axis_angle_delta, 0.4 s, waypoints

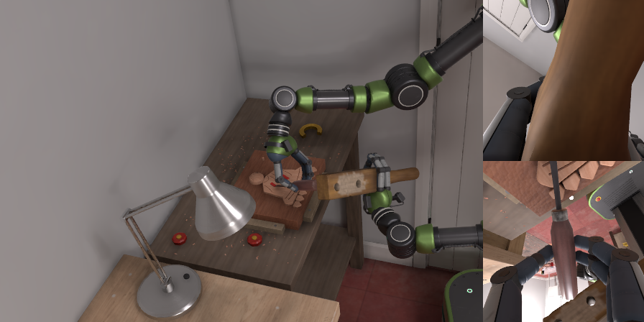R 681 36 136, -38 39 -84, -72 -69 0, 22, tips 0 -19 145, 12 20 145, -12 20 146. L 481 14 198, 8 -71 70, 63 -51 -59, 0, tips 0 1 142, 12 -2 144, -12 -7 142. Base. Camera 516 1301 1275, 19 -76 -63, -98 -11 -16

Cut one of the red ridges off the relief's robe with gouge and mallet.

right position: 0.1 -0.1 -0.1; rotation: -0.87 0.13 -0.48 0.2; gripper: 0.7; thumb: 0.0 2.4 -1.1; index: 0.0 -2.0 -0.8; middle: 0.0 -1.9 -0.8
left position: 2.7 -2.7 -2.3; rotation: -0.04 0.62 -0.78 23.8; thumb: 0.0 -1.8 -1.2; index: 0.0 1.6 -0.7; middle: 0.0 0.6 -0.3
base: 0.0 0.0 0.1
